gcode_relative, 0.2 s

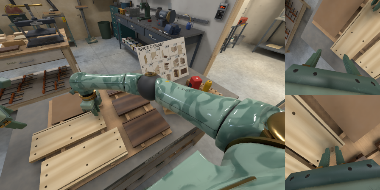R 560 -3 916, 0 0 -100, 85 -53 0, 18. L 549 251 1063, 38 0 -93, -85 -41 -34, 70. Base. Head -30 45. Camera 127 -41 1403, 61 -35 -71, -50 -87 0

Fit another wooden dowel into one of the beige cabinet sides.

T1 G91 G1 X-0.4 Y0.5 Z6.4
